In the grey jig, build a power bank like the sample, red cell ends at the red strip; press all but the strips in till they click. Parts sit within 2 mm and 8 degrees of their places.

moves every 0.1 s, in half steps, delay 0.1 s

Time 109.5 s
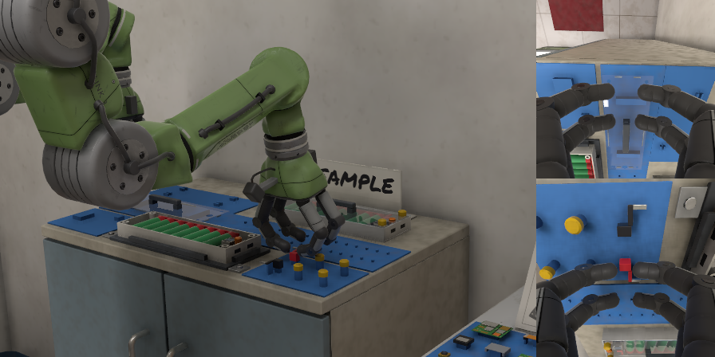C514 R509601545511599513423500563014t518485631i518515630m482515630r482485631e453551478 L430588631500600500564500577021t518519630i518481630m482482630r482518630e391539565

hold
Rt500505500i500495500m500495500r500505500
Rt500504500i500495500m500495500r500505500
Rt500499499i500500499m500495500r500505500
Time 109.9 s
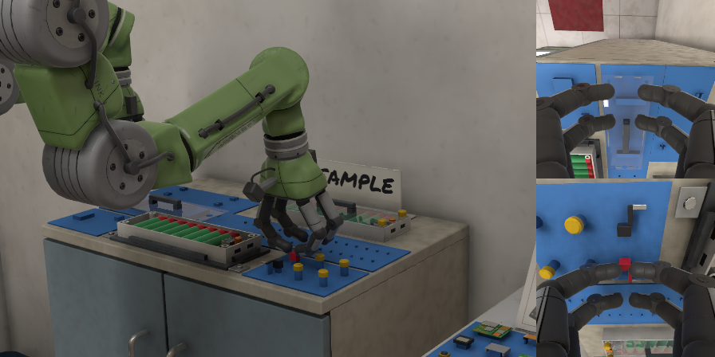C514 R509601545511599513423500563007t518489631i518511631m482510631r482490631e453551478 L430588631500600500564500577021t518519630i518481630m482482630r482518630e391539565

Ri500500499m500495500r500505500
Rt500502498i500496498m500498499r500502499
Rt500507497i500491495m500494495r500506495
Rt500510494i500486492m500489491r500511491
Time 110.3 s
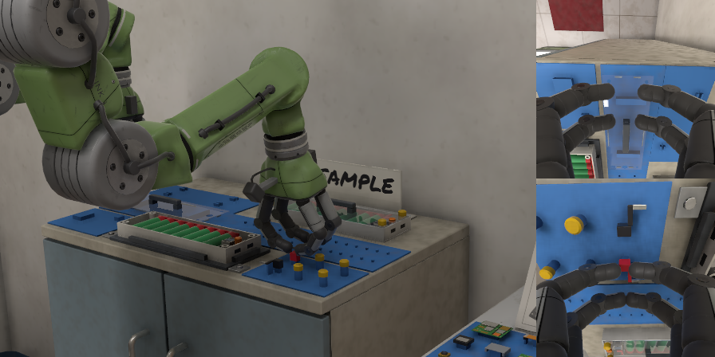C514 R509601545511599513423500563007t518489631i518511631m482507631r482493631e453551478 L430588631500600500564500577021t518519630i518481630m482482630r482518630e391539565

Rt500511493i500484490m500488491r500512491
R500490500m500488493
R500470500i500483490r500512493
R481460512
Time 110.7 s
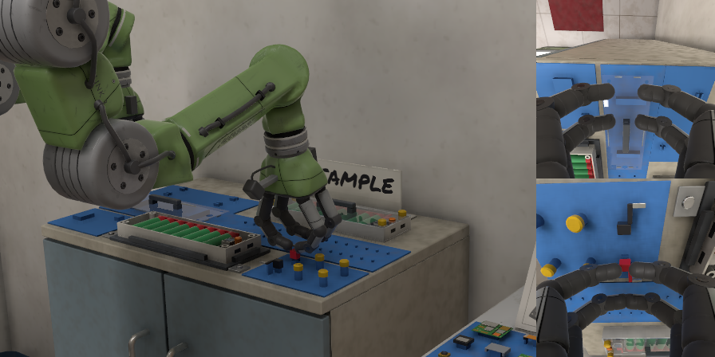C514 R509599545511599513423500563006t518489631i518511631m482505628r482494629e454551478 L430589631500600500564500577021t518519630i518481630m482482630r482518630e391539565

R450466537
R427480556
R416492564
R427500556
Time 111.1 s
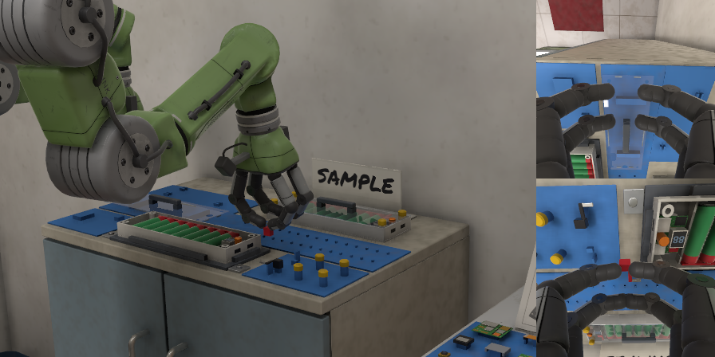C514 R497593554512598513423501563006t518489631i518511631m482505629r482494629e454550480 L430588631500600500564500577021t518519630i518481630m482482630r482518630e391539565

R449508539
R472508520
hold
R499500498502500500500
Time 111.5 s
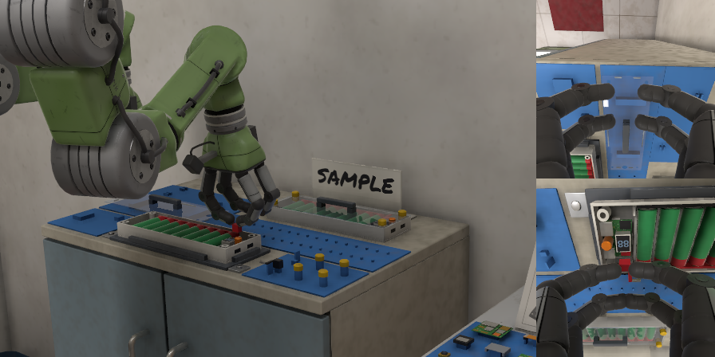C514 R488594562511599513423501563006t518489631i518511631m482505629r482494629e454550483 L430589631500600500564500577021t518519630i518481630m482482630r482518630e391539565

R500498498
hold
R500504498500500502500
R499512498497502503500
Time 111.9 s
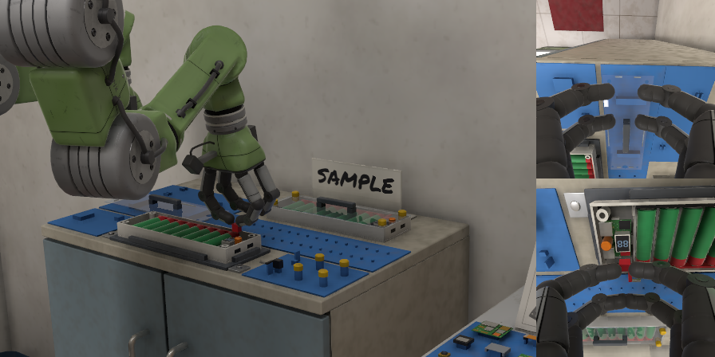C514 R488594561511598513423500563006t518489631i518511631m482505629r482494629e454550483 L430588631500600500564500577021t518519630i518481630m482482630r482518630e391539565

R499516498
R499516498498502501500
R499514496
R500508498
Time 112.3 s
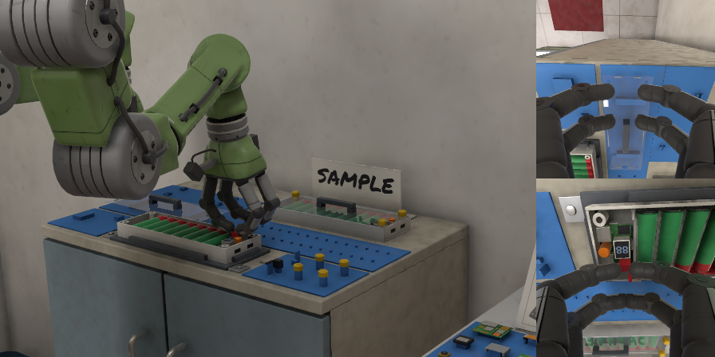C514 R488598561510599511424500565006t518489631i518511631m482505629r482494629e455550483 L430589631500600500564500577021t518519630i518481630m482482630r482518630e391539565

R500506498
R500510498500500502500
R500512500497500503500
R500516500495500503500
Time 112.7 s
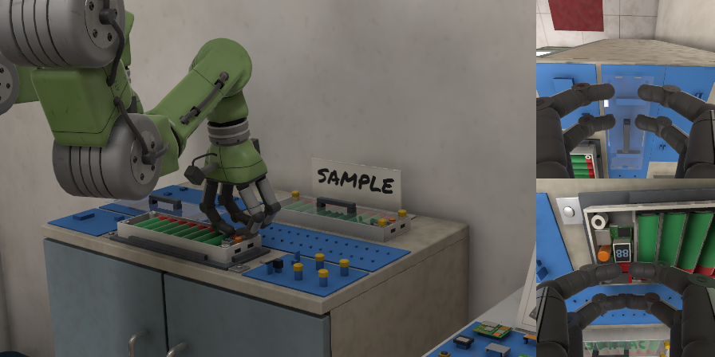C514 R488599561509599511424500565006t518489631i518511631m482505629r482494629e455550483 L430588631500600500564500577021t518519630i518481630m482482630r482518630e391539565

R500518500495500503500
R500520498
R502518499498500501500
hold
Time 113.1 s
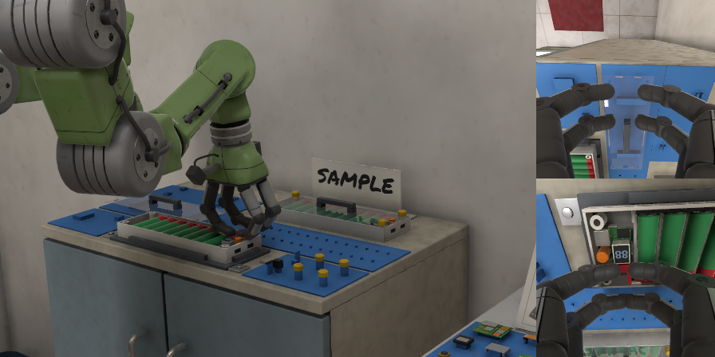C514 R488600561507599508424500565007t518488630i518511629m482505629r482494629e456550486 L430588630500600500564500577021t518519630i518481630m482482630r482518630e391539565

hold
hold
R500508498t500506498i500491497m500494497r500506497
R499500496t500500501i500499500m500499500r500501500
R499496496t500499500i500501500m500501500r500499500
